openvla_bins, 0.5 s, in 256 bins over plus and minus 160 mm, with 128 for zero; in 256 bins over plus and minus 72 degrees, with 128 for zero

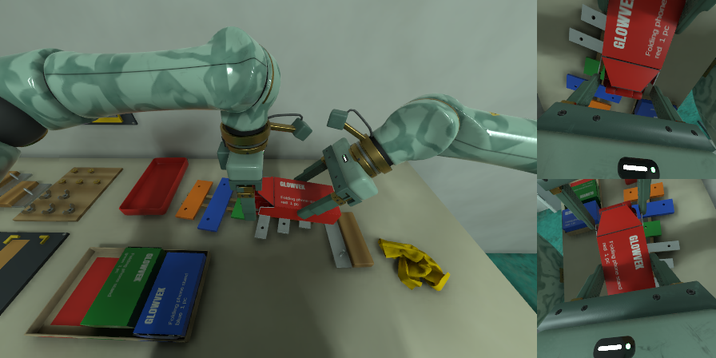R 69 32 359, -69 50 52, 3 -70 71, 76. L -32 30 355, 0 70 71, -1 71 -70, 87. Base. Camera 1238, 0 -71 -71

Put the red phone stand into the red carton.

128 128 128 128 128 128 155 96 125 125 127 152 103 110 128 128 128
